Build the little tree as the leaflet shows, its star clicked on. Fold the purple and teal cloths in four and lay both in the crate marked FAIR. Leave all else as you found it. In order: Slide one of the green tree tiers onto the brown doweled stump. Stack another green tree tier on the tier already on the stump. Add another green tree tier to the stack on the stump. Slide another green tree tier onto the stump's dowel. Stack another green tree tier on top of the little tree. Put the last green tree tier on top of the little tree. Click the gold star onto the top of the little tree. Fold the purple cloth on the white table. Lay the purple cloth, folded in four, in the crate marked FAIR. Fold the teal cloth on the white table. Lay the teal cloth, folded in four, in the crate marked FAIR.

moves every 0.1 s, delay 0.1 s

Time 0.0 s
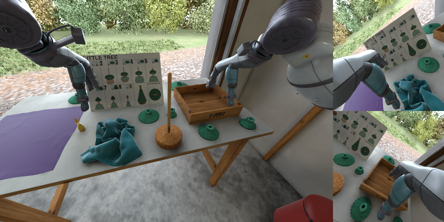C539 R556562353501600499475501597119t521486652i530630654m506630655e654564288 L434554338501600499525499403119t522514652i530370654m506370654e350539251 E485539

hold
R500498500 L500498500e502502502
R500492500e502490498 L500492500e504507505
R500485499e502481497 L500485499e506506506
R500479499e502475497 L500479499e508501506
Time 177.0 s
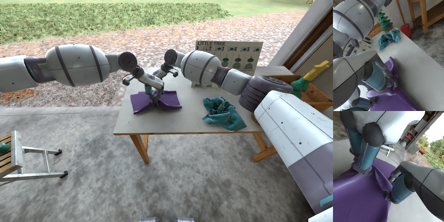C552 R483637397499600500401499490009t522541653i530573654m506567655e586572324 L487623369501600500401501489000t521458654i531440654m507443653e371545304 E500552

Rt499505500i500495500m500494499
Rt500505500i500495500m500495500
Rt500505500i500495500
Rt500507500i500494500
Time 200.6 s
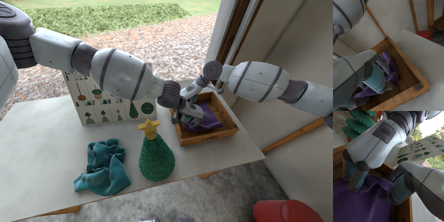C552 R529632356500600500402500480022t521537653i530579655m506580655e638563295 L534632329500600500402500480022t521463653i530421654m506421654e406524324 E500552

R503468500 L503468500e502471497
R503465499e504486501 L503466499e500471495
R503464500e504482501 L503464501e499471495
R503467501 L503467501e498473494
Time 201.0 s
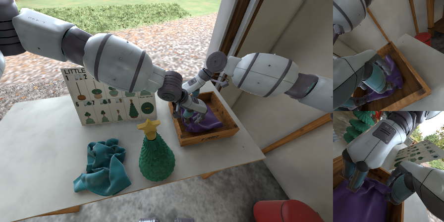C552 R530617357500600501402500480022t521537653i530579655m506580655e640557295 L535617330500600501402500480022t521463653i530421654m506421654e406513322 E500552

R502477499 L502476500e500483496
R501481501 L502482501e498485496
R501489501 L501490501
hold
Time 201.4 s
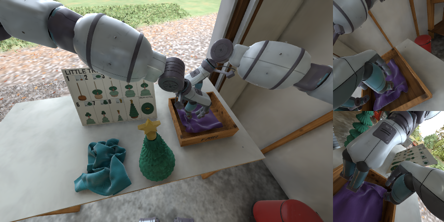C552 R530609357500600500402500480022t521537653i530579655m506580655e641554295 L536609330500600500402500480022t521463653i530421654m506421654e406507321 E500552

hold
hold
hold
L500500500
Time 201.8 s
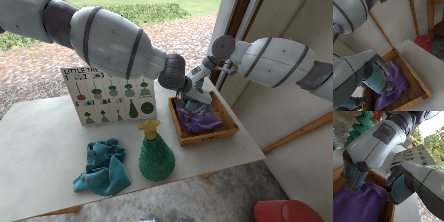C552 R530609357500600500402500480022t521537653i530579655m506580655e641554295 L536608329500600500402500480022t521463653i530421654m506421655e406506321 E500552

R500499500t500498500i500501500m500501500 L500498500t500502500i500498500m500498500
R504493500500502500500t500495500i500505500m500505500 L499491500t500504500i500496500m500496500
R508485500500505500500t500494500i500506500m500506500 L497483501500498500500
R513476500500508500500 L495472501500497500500
R517470500500511500500 L493464501500496500500e488477488
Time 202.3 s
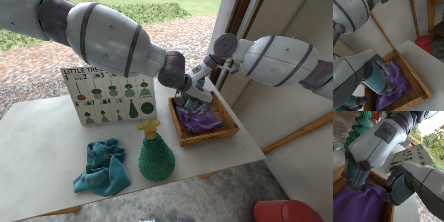C552 R533603356500600500401500486033t521531653i530585655m506585655e644551292 L535602330500600500403500478029t521467653i530417654m506417655e403503318 E500552

R520464500500514500500 L489457502500495499500e482473483
R521462500500516500500 L484454505499493499500t500501500i500499500m500499500e477475480
R520466499499517500500t500496500i500504500m500504500 L476458506497491498500e468484477
R517468500500518500500t500492500i500507500m500507500 L469462509496490496500m500499500e461489473
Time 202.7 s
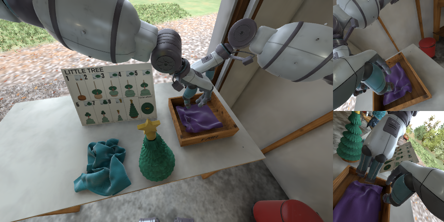C552 R540592357500600500400500505035t521531653i530586655m506586655e650545285 L530588331501600499404501470030t521467653i530416654m506417655e394494311 E500552

R515475499500519500500t500490500i500509500m500509500 L460471511495488495500
R512478498500519500500 L454476514494487494500
R511479498499519500500 L449480515493486493500e446514464
R511480499499519500500 L446483515493485492500e447516460
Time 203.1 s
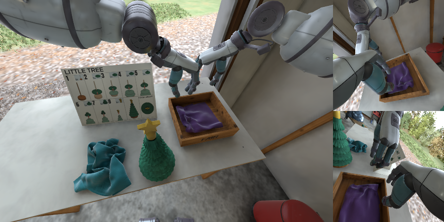C552 R547580357500600500406500534054t521521653i530595655m506595655e656540277 L511575337511599492412506452031t521468653i530416654m506416655e374496298 E500552

R512481499500519500500 L445485515493484492500e450518458
R512481498500518500500 L446485515492484492500e454521458
R512480498500518500500 L446484515492485492500e458521457
R511480498500519500500 L446484515493485492500e463520457
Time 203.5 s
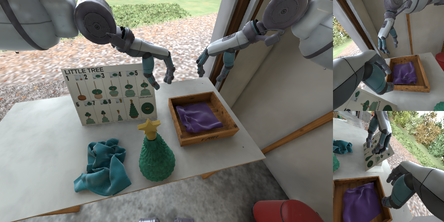C552 R551573356500600500416500555055t521520653i530595655m506596655e660536271 L492569342524596487424510435031t521468653i530416654m506416655e355504280 E500552

R511481498500519500500 L445484515493485492500e467519457
R511480498500519500500 L445484515493485493500e471519459
R511480498500519500500 L445485515492484493500e475517460
R512480498500519499500 L446485515492484492500e478516461
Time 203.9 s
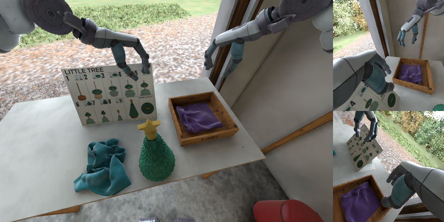C552 R556564355499600500436499577055t521520653i530595655m506596655e662532267 L468561348539591484443510418031t521468653i530416654m506416655e343512263 E500552

R512481498499519499500 L446485514493485492500
R511480499500519500500 L446484515493485492500
R510481499500518500500 L446486514493485493500
R511482499500518500500 L448486514493485493500
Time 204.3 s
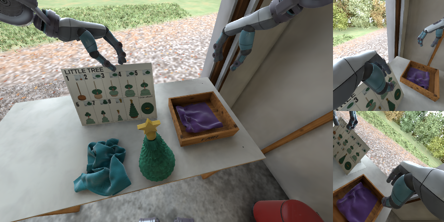C552 R560557355499600500456499590055t521520653i530595655m506596655e662529265 L449556353551584484461507408031t521468653i530416654m506416655e336520249 E500552

R510483499499516499500 L454486512494486494500
R508485498500514499500e498489500 L460489511494488494500
R506489499500511499500 L469491508496491496500
R505492499500508500500 L477493506497494497500
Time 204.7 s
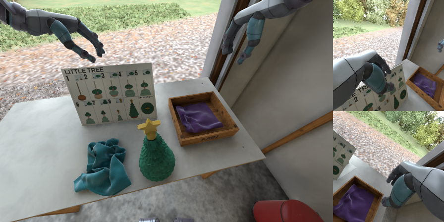C552 R564550354500600501479499598055t521520653i530595655m506596655e662525265 L430550359562578488480501402031t521468653i530416654m506416655e333524241 E500552

R503496500499504500500 L488496504
R502499500500502500500 L496499502
L500501500500499500500
R500501500 L501500500
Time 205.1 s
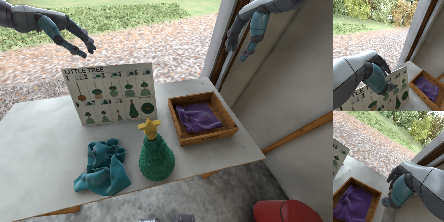C552 R565549354500600500483500599055t521520653i530595655m506596655e662525265 L427549359563577489483500402031t521468653i530416654m506416655e332525239 E500552

L500500500500500500500
hold
B499502501
B497505501
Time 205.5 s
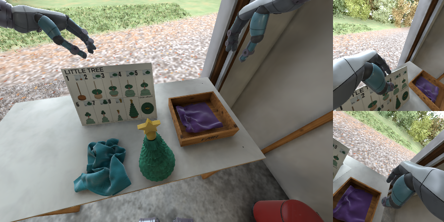C552 R565549354500600500483500599055t521520653i530595655m506596655e662525266 L427549360563576489483500402031t521468653i530416654m506416655e332525240 E500552

L500500499 B495509502
B493512502
B491514504
B490517504
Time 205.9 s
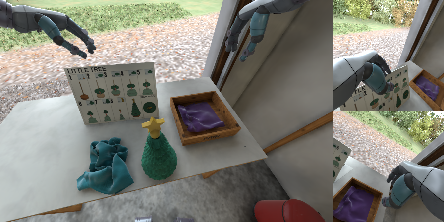C552 R565549354500600500483500599055t521520653i530595655m506596655e661525265 L427549359563577489483500402031t521468653i530416654m506416655e331525239 E500552

B488519505
B487522505
B485524506
B484527506
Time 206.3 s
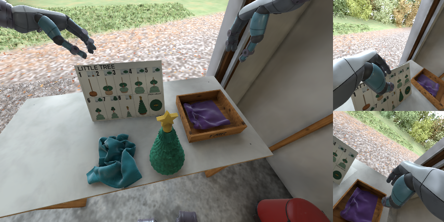C552 R565549354500600500483500599055t521520653i530595655m506596655e661525265 L427549359563577489483500402031t521468653i530416654m506416655e332525239 E500552

B483529507
B481532508
B480533508
B479535508
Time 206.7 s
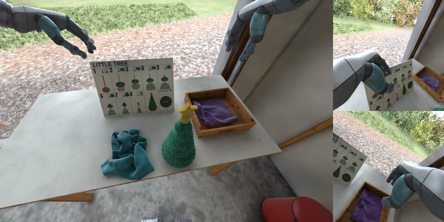C552 R565549354500600500483500599055t521520653i530595655m506596655e662525265 L427549359563577489483500402031t521468653i530416654m506416655e332525239 E500552

B478536509
B477538510
B476539510
B476541510
